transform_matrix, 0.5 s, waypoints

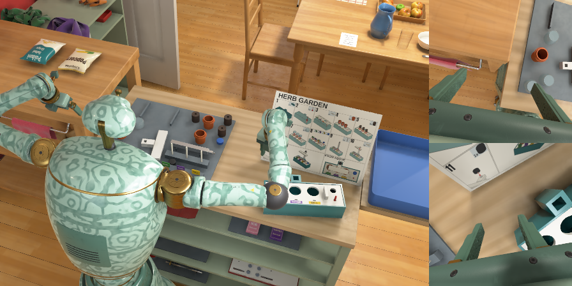R 477 -483 126, 9 -3 -100, -28 -96 0, 58. L 361 332 226, 44 0 -90, 0 -100 0, 110. Base. Camera -709 -620 1391, 67 21 -72, 31 -95 2
right matrix: 0.957 -0.275 0.094 0.477 -0.274 -0.961 -0.026 -0.483 0.097 -0.001 -0.995 0.126; gripper: 0.058
left matrix: 0.897 0.001 0.442 0.361 0.000 -1.000 0.001 0.332 0.442 -0.001 -0.897 0.226; gripper: 0.110
base: 0.000 0.000 0.000

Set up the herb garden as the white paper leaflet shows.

right matrix: 0.751 -0.660 0.027 0.534 -0.660 -0.751 -0.022 -0.292 0.035 -0.001 -0.999 0.110
left matrix: 0.897 0.000 0.443 0.361 0.000 -1.000 0.000 0.332 0.443 0.001 -0.897 0.226
